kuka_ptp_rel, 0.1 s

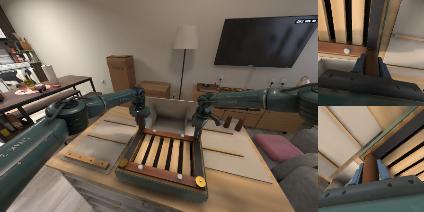R joints 106 29 -127 77 -68 66 169, 550 -213 146, 0 0 -100, -76 65 0, 36. L joints 90 9 -102 41 -81 81 -167, 623 115 151, 1 -1 -100, 32 95 0, 35. Torso joints 412. Base. Camera 119 1 583, 86 1 -52, 1 -100 0

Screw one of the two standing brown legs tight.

R: PTP_REL {A1 -0.59, A2 0.29, A3 1.12, A4 0.00, A5 -0.95, A6 0.60, A7 -9.65}
R: GRIP(46.1)
L: PTP_REL {A1 -0.01, A2 -0.23, A3 -0.12, A4 -0.51, A5 0.28, A6 0.15, A7 11.15}
L: GRIP(45.3)
